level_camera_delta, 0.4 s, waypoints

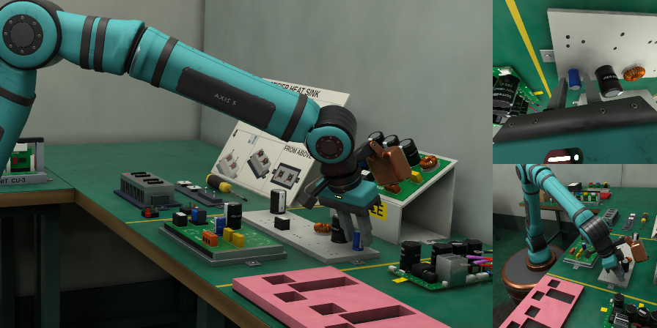R 229 404 1493, 31 90 31, -69 -1 72, 31. Camera 442, 1 18 98, 100 -4 0

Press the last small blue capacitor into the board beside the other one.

R500501499500501500469
